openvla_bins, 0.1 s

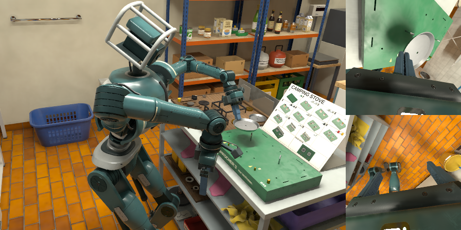R 109 207 987, -4 89 45, -28 42 -86, 110. L 318 12 1501, 24 97 -7, 42 -17 -89, 1. Base. Camera 1662, 4 -89 -45

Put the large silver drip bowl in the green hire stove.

128 128 128 128 128 128 255 128 128 128 128 128 128 0 132 126 130
